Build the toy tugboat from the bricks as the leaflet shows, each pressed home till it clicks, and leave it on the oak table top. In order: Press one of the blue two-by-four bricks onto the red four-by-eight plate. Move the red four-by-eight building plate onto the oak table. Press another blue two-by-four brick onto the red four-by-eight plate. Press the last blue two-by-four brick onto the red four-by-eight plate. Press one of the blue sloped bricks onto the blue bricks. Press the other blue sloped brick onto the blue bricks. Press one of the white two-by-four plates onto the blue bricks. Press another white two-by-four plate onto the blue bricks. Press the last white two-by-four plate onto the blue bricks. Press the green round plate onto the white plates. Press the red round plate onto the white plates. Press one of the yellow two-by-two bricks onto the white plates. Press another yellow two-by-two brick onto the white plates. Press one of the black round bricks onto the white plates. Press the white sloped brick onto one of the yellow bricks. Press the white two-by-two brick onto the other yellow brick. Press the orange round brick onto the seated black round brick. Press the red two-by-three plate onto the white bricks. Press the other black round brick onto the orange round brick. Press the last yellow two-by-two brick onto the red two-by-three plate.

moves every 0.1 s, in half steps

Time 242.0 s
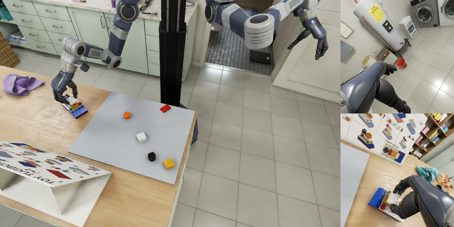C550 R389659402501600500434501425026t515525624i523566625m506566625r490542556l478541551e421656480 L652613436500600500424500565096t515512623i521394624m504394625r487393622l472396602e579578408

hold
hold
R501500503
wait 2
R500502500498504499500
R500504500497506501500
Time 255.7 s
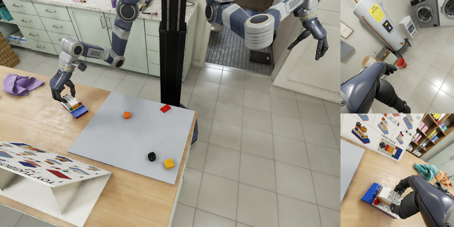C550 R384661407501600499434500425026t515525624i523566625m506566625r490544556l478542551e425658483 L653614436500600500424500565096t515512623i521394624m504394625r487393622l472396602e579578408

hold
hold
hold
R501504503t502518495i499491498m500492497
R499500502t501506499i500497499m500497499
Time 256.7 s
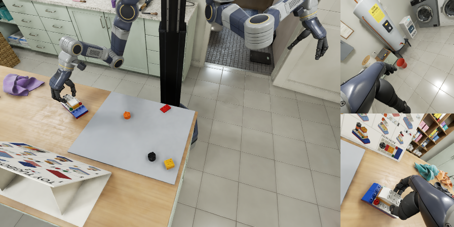C550 R385660407502600500434501425036t515520624i524571625m506571625r490543556l478542551e424658483 L652613436500600500424500565096t515512623i521394624m504394625r487393622l472396602e579578408

R504456500i500505500r500499503l500499503
R533458493500496500500r500498506l501498506e470486489
R565472486500494500500i500502500r500499503l500499503e488494487
R586486482500494500500l501498503e506502483
R597496477500492500500r500498503l501499503e514506480
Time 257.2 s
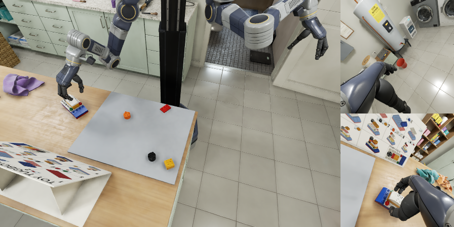C550 R400652403501600500437501422043t515518624i524576625m506576625r490541561l478539557e420655479 L652613436500600500424500565096t515512623i521394624m504394625r487393622l472396602e579578408

R598500478500490500500e515506478
R598500480500492500500r500499503e512504475
R598500480500492500500l500501501e507500471
R598498478500492500500r500501501e505496465
R597498477500492500500r500501501e503494458
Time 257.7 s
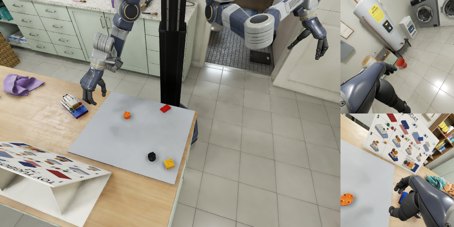C550 R427652397500600500443500418043t515518624i524576625m506576625r490540565l479539559e423656472 L652613436500600500424500565096t515512623i521394624m504394625r487393622l472396602e579578408

R596500479500490500500e503492454
R596508479500490500500r500500501e507494453
R593516480500492500500e513496460
R577532484500494500500
R556546489498494499500
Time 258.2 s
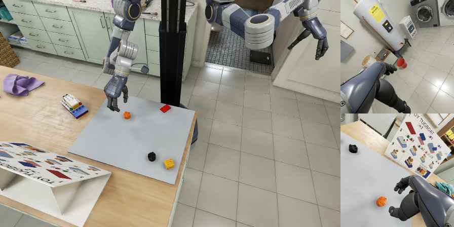C550 R451658391499600500450500414043t515518624i524576625m506576625r490540566l479539559e426655461 L653613436500600500424500565096t515512623i521394624m504394625r487393622l472396602e580578408

R532550495
R513544499
R502526501501500498500
hold
hold
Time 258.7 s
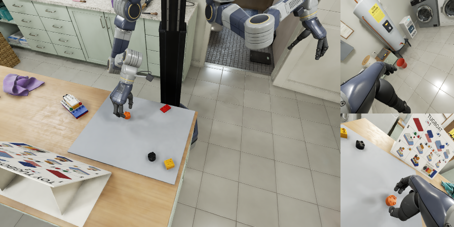C550 R454665391500600500450500413043t515518624i524576625m506576625r490540566l479539559e431658467 L653613436500600500424500565096t515512623i521394624m504394625r487393622l472396602e580578408

hold
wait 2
R497500503
hold
R497500503
hold
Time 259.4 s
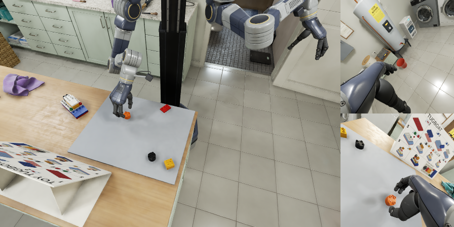C550 R454665391500600500450500413043t515518624i524576625m506576625r490540566l479539559e431659468 L653613436500600500424500565096t515512623i521394624m504394625r487393622l472396602e580578408

hold
hold
R499510502
R499520502
R499524502
R499522502e506506517
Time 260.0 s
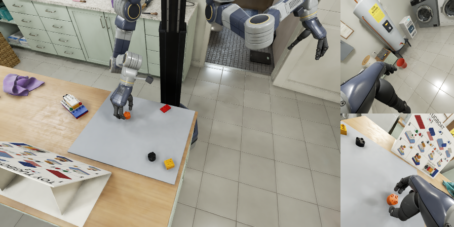C550 R454669391500600500450500413043t515518624i524576625m506576625r490540566l479539559e433660471 L653613436500600500424500565096t515512623i521394624m504394625r487393622l472396602e580578408

R499516502
R497508501
hold
R499500502
R499500502
hold
Rt500504500i500497500m500497500
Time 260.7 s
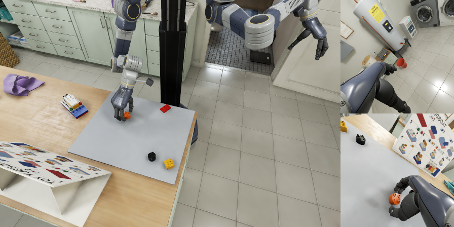C550 R454672391500600500450500413043t515518624i524576625m506576625r490540566l479539559e433660473 L653613436500600500424500565096t515512623i521394624m504394625r487393622l472396602e580578408

Rt500505500i500496500m500496500
Ri500496500m500496500
Rt500504500i500496500m500496500
Rt500504500i500496500m500496500
Rt500504500i500496500m500496500
